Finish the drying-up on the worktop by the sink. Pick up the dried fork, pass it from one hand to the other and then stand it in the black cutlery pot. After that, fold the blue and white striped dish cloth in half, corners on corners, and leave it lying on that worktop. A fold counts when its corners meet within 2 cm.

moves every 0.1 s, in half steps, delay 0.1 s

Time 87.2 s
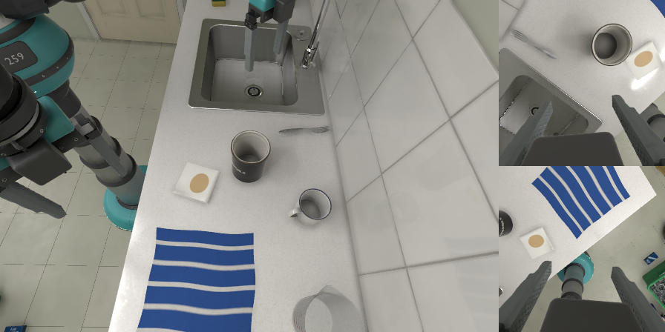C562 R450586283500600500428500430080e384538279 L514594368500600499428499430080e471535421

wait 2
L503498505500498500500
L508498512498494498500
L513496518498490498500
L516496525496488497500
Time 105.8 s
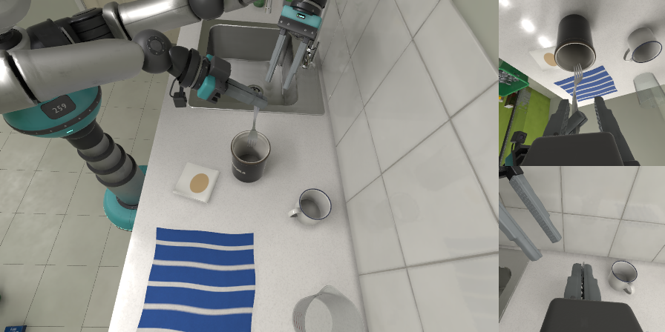C562 R515604343587550503503501400001e405568309 L522600357472577442590500457033e480585408

R500584500
R500586500
R500580500
R500572500
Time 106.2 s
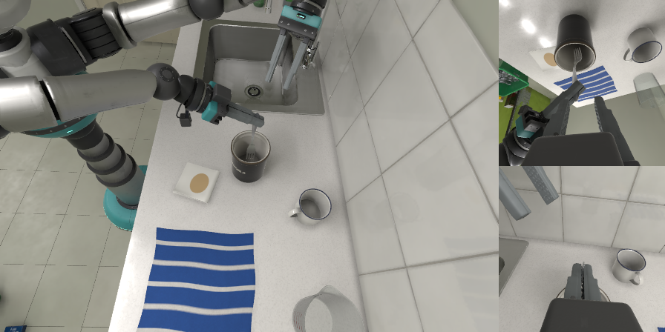C562 R516622343587550503503501400001e408575307 L522600357472577442590500457033e480585408

R500556500
R500538500
R500522500
R500514498
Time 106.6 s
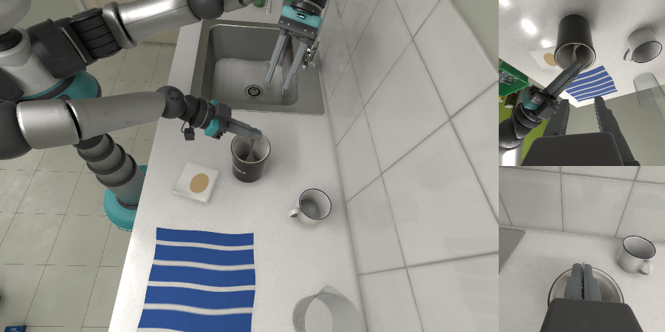C562 R516634343586550504503501400001e411583306 L522600357472577442590500457033e480585408

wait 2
R500500500
hold
R500500500500500500529
hold
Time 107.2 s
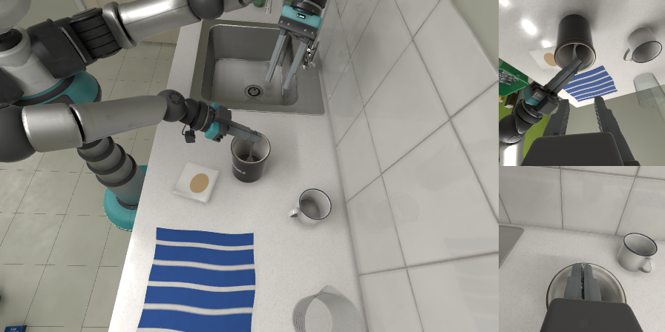C562 R516637343586550503503501400001e411584306 L522600357472577442590500457033e480585408

hold
hold
hold
hold
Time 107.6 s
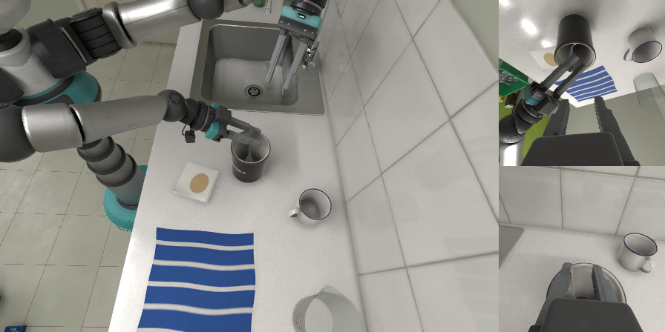C562 R516637343586550503503501400030e411584306 L522600357472577442590500457033e480585408

R496498499
R482490499
R464480496 L500500498
R439472488e466460464 L499504492503504496500
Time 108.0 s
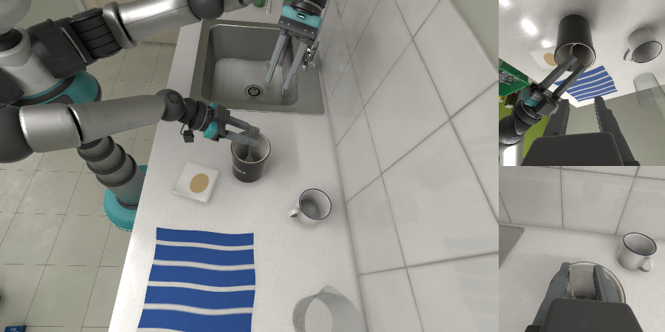C562 R514636343586550503503501400030e410583305 L522600357472577442590500457033e480585408

R419470474499502504508 L496508485506510491500
R418488447498502512500 L492514474509514483500
R427510427499502518512 L490520464514518476500
R438528412501502520500 L491524460515522474500
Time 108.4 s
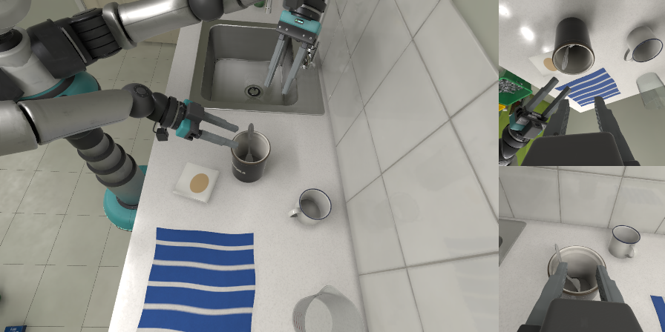C562 R498631337585553502502501400038e400574295 L521602353474581447587496451033e481585407

R445536407500502522508 L491524458515522474500
R449538406500502522500e452478471 L491524460515522474500
R449538406500504522507e455476478 L491522460515522474500
R449538406498504522500e459482481 L491522460516522476500
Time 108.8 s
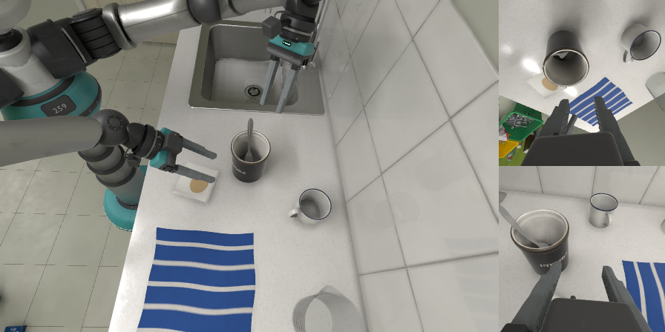C562 R487637320577564501501501400055e388569285 L519606345483590459577487438033e481585404

R449538406498502522508e460498475 L491520458516522476500
R449536406501502520500e456520460 L493520458515522474500
R447536408501502520508e456536452 L493520460515522474500
R447538408498502522500e460538459 L491520458515522474500
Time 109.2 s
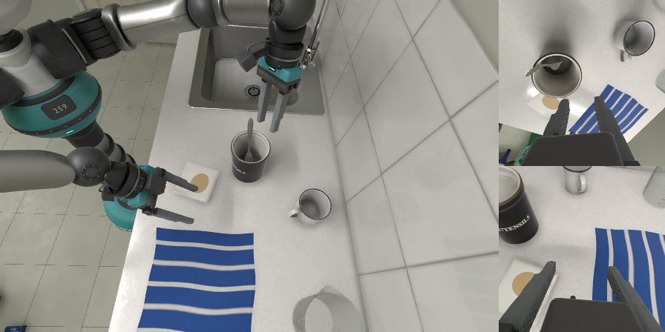C562 R474646296564577500498501400070e378569279 L517612335497597474560481423033e481584398

R450536412498502522503e466540464 L493520458514522476500
R461528432499502516500 L493520458514522476500
R473518455500502510500 L493520458515522474500
R488510478 L493520458515522474500
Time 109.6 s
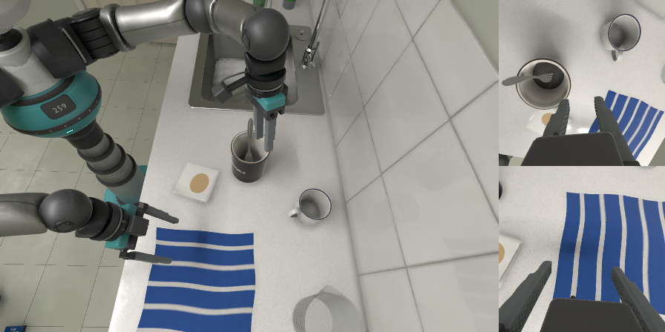C562 R464653278552585498496500400080e370577270 L515616326512598485542481412033e481583391

R497502493500500502500 L493518458515522474500e492490466
L493518458515522474500
L493516458515522474500
L491518456514522476500
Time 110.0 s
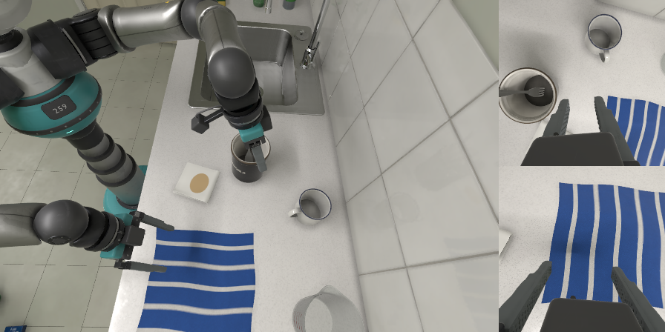C562 R462655275550587498496501400080e369579269 L514620317530595493523485404033e479582384

L491518456514522476500
L493516456515522474500
L493516458514520476500
L494512466511516482500
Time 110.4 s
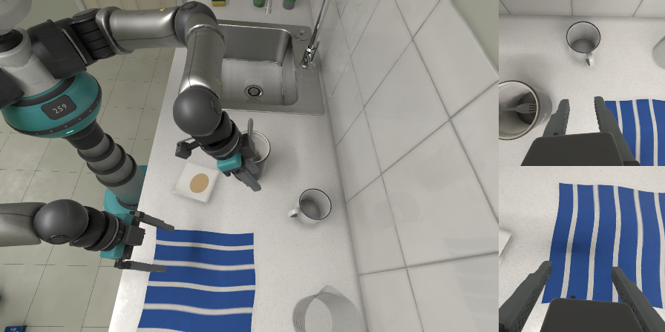C562 R462655275550586498496500400080e369579269 L512624307547588497505494400033e477582375

L496508477506510487500
L498504489503506494500
hold
hold
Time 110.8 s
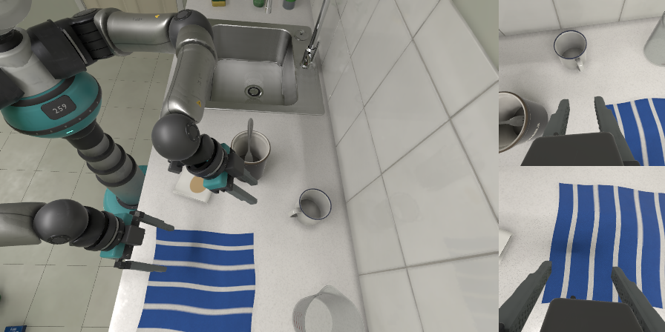C562 R462655275550586498496500400080e369579269 L511626301556583498496500400033e475583370

R510516500
R518534499e523526498
R529558499e531548495
R535570498
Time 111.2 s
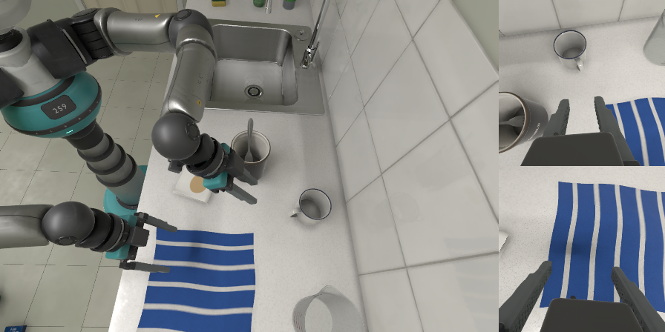C562 R464658275550587498496500400080e372581269 L511626302556583497495500400033e475583370

R527566498
R516548499
R506530499
R502518500
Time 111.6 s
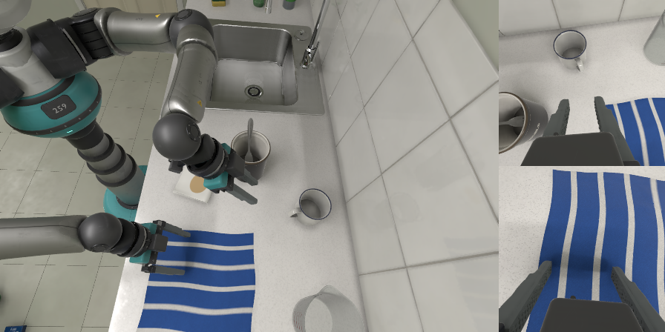C562 R469671275550587498496500400080e379591270 L511626301556583497495500400033e476583370

R502508500
hold
hold
R498504500
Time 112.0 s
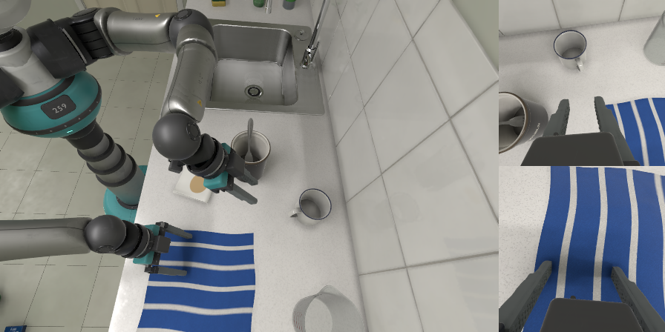C562 R470674275550587498496500400080e380593270 L511626302556583498495500400033e476583370

R500506500
R500506500
hold
hold
R495506507
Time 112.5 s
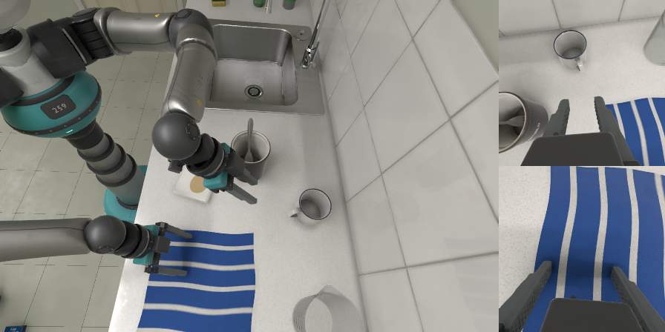C562 R470674275551586498496501400080e380593270 L511626302556583497495500400033e476583370

R487506516
R479506529
R473506538
R471506542
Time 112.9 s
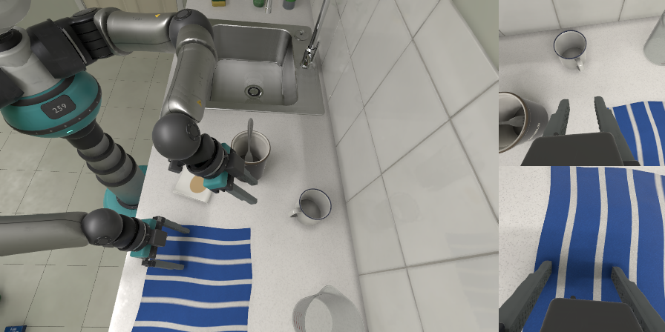C562 R467674280551586498496501400080e379591270 L511626302556583498495500400033e476583370

R468506543
R468506545498500502500e499484504
R470504544
R474494536
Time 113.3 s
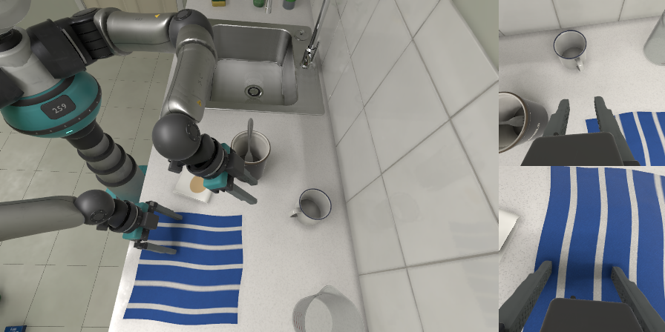C562 R461674289551586498496500400080e377588270 L511626302556583498495500400033e476583370

R479482527
R487460514500500502500
R490444500500500502489 L498502500
R480448484501500508500 L492512488
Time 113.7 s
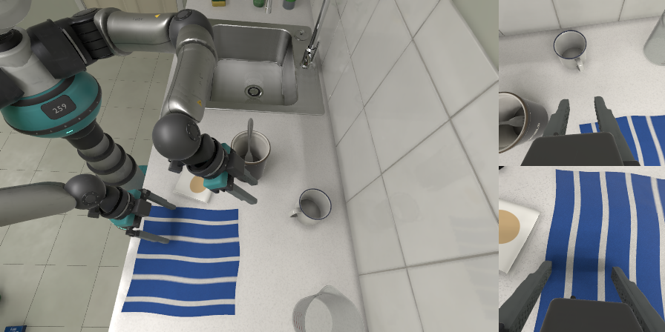C562 R457670294550587498496500400080e375584270 L511626302556583498495500400033e476583370

R467458470502500514473 L482526475
R455468456501500518500 L469544456
R446476450501500520476 L459560442
R442478447501500520500 L453566433e469528434
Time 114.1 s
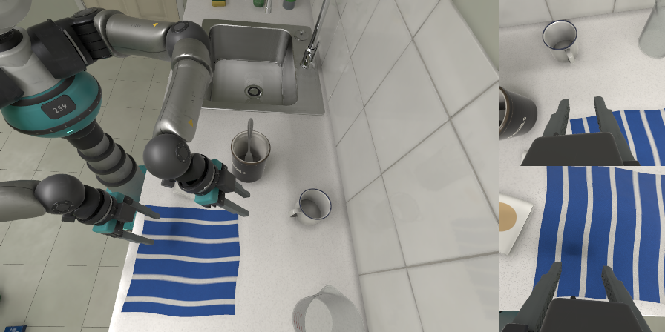C562 R449659286540592498496500400049e367577269 L506634294556583498496500400033e474585365

R445480452503500521487e462508487 L451568433e463530433
R457484464501500516500e473512489 L452566435e459536434
R472490475500500512500 L456564438
R486496487 L466550451
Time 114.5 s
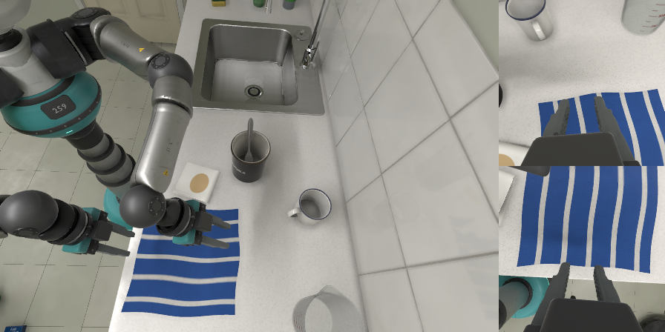C562 R438655277528596499496500400032e359578267 L496648280556583498496500400033e466593350

R497498495 L477532470
L488514486
L497504495
hold
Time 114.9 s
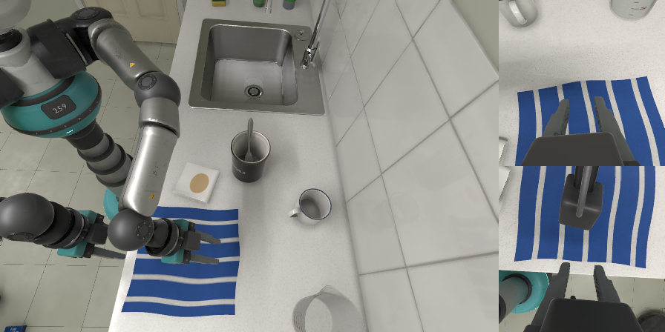C562 R437655276526597499496500400032e358578267 L491654274556583498496500400033e459598342

hold
R506518499 L512514500
R513540498 L527532498
R519562495 L543554497
R523576494 L549566496
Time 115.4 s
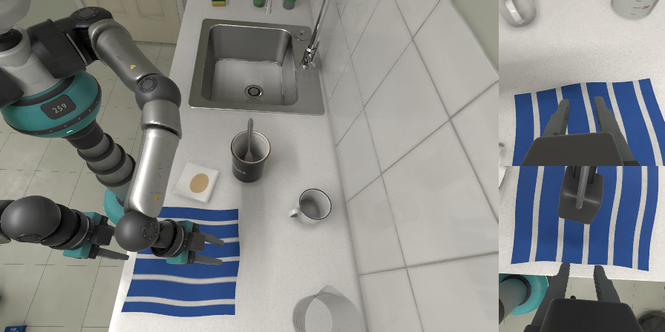C562 R438658276526597499496500400032e360580267 L493657274556583498496500400033e459601342

R519570497e533528500 L537562496
R510552500 L523548498
R504530499 L510530500
R500518500 L502518498
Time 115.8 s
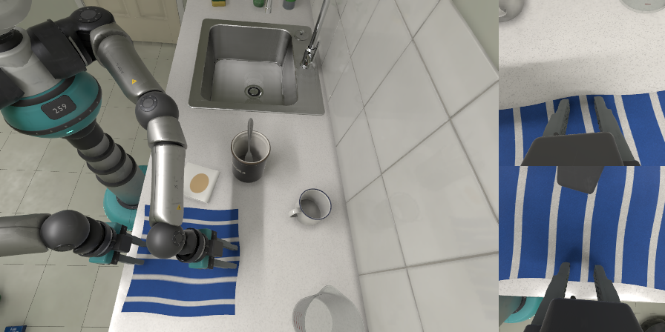C562 R442673275526597499496500400032e367586266 L502671273555583498496500400033e456610339

L500512500500498500497
R500508498
L500512500502500502490
hold
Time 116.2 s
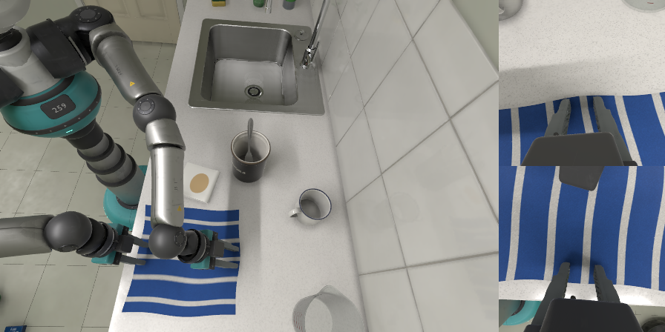C562 R442675275527596499496500400032e367587266 L503672273556583498496500400030e455611339

L498512502500500502509
hold
L500512502502500502500
hold
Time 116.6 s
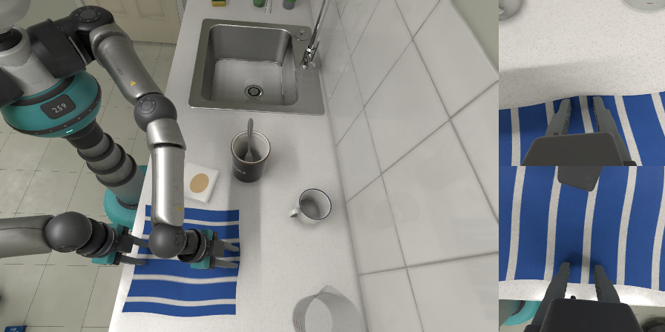C562 R442675275526596499496500400032e367587266 L503672273556582497496499400031e456611339

hold
R500508500500500502490 L500510500502500502490
R500508500500500502490 L500506500502500502490
R500508498500500502490 L500506502500500502490
